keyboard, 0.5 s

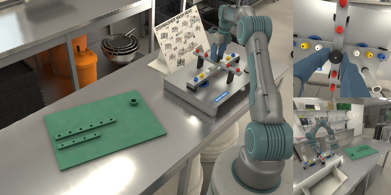R 393 866 1374, 0 100 0, 81 0 59, 34. Base. Camera 1041, 0 64 77, 100 -1 0

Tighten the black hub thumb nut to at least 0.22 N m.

> z14
